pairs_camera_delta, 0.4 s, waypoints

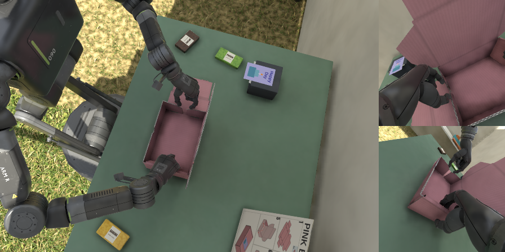R -80 156 1110, 17 30 94, 36 -90 23, 27, tips 15 26 125, 24 68 125, 6 67 125, -10 40 66, -22 39 59. L -13 -80 1163, -9 56 83, -96 -26 7, 17, tips 17 -24 124, 17 -68 124, 6 -44 71, -10 -40 63, -21 -39 57. Base. Camera 1153, 3 -33 -94

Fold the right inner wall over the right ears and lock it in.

R: position x=+0 y=-1 z=+6 rotation rx=-0.3 ry=-1.3 rz=-0.7 grip=-8 thumb thumb_x=+0 thumb_y=+6 thumb_z=+0 index index_x=+0 index_y=-4 index_z=+0 middle middle_x=+0 middle_y=-1 middle_z=+0 ring ring_x=+0 ring_y=+0 ring_z=+1 little little_x=+1 little_y=+0 little_z=+0 | L: position x=-1 y=+3 z=+5 rotation rx=+0.1 ry=+0.2 rz=-0.1 grip=+32 thumb thumb_x=-2 thumb_y=+21 thumb_z=+0 index index_x=-2 index_y=-23 index_z=+1 middle middle_x=+0 middle_y=+0 middle_z=+3 ring ring_x=+0 ring_y=+0 ring_z=+2 little little_x=+0 little_y=+0 little_z=+2 | base forward=+0 left=+0 turn_left=+0.0
